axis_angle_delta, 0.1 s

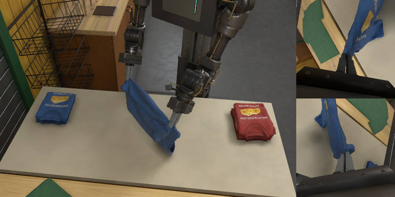R 445 -90 269, 54 23 -81, 83 -31 46, 3. L 575 254 272, 52 -7 -85, -80 30 -51, 4. Base. Camera 1289 663 1205, -58 -43 -69, -59 80 0

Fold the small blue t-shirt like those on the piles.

right position: 3.3 -1.4 1.9; rotation: -0.58 -0.54 0.61 5.7; gripper: 0.0
left position: 0.2 -0.1 1.8; rotation: -0.35 -0.59 0.72 5.5; gripper: 0.7
base: 0.0 0.0 0.0
